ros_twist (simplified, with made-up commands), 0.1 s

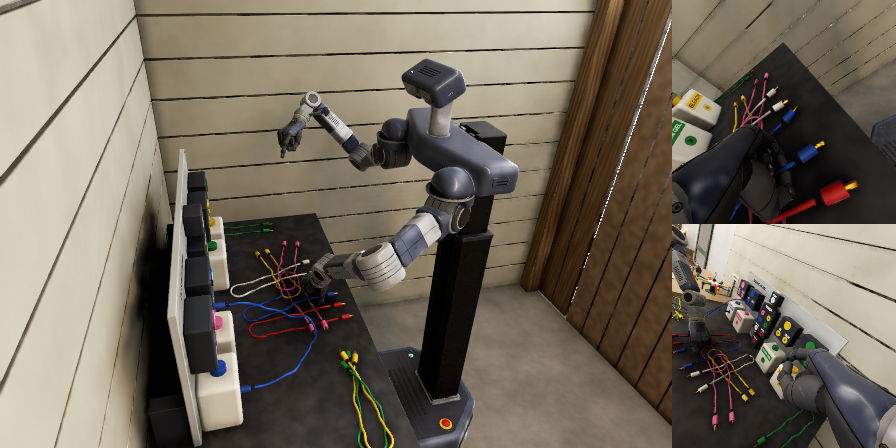R 407 -428 333, 12 32 -94, 76 58 30, 0, tips 33 78 94, 29 110 121, 6 41 64, -10 38 59, -22 37 54. L 400 26 7, 0 0 -100, -15 99 0, 0, tips 18 -35 107, 19 -53 108, 6 -44 65, -10 -42 57, -22 -41 52. Base. Camera 652 1220 1014, -22 -83 -51, -97 24 2

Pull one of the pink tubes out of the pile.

right_twist: {linear: {x: 0.000, y: 0.000, z: 0.000}, angular: {x: 0.00, y: 0.00, z: 0.00}}
right_gripper: {position: 0.000}
right_thumb: {thumb_x: 0.000, thumb_y: 0.000, thumb_z: 0.000}
right_index: {index_x: 0.000, index_y: 0.000, index_z: 0.000}
right_middle: {middle_x: 0.000, middle_y: 0.000, middle_z: 0.000}
right_ring: {ring_x: 0.000, ring_y: 0.000, ring_z: 0.000}
right_little: {little_x: 0.000, little_y: 0.000, little_z: 0.000}
left_twist: {linear: {x: 0.001, y: 0.004, z: -0.032}, angular: {x: 0.00, y: 0.00, z: 0.00}}
left_gripper: {position: 0.001}
left_thumb: {thumb_x: -0.005, thumb_y: 0.054, thumb_z: 0.005}
left_index: {index_x: -0.011, index_y: -0.071, index_z: 0.005}
left_middle: {middle_x: 0.000, middle_y: 0.010, middle_z: 0.032}
left_ring: {ring_x: 0.000, ring_y: 0.010, ring_z: 0.027}
left_little: {little_x: 0.001, little_y: 0.010, little_z: 0.026}
cmd_vel: {linear: {x: 0.000, y: 0.000}, angular: {z: 0.00}}
